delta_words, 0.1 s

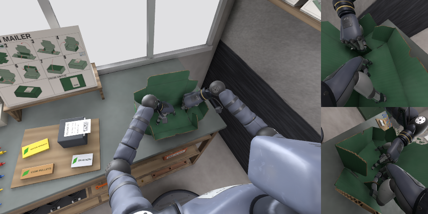R 201 772 564, -10 95 30, -95 0 -31, 0, tips 18 37 106, 19 51 108, 7 45 63, -10 43 56, -22 41 51. L 85 795 500, -2 100 -1, -84 -2 -54, 71, tips 17 10 123, 15 -108 123, 6 -43 74, -10 -40 66, -22 -39 59. Base. Camera 810, 6 81 59, 100 -7 0

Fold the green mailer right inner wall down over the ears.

R right 1 down 7 away 4 tipaway 0t502521486i505480483m500500500r500499500l500500500 L left 3 up 39 away 1 tipaway 0 close 4t500498501i501500499m500500501r500500499l500500500 B500500500
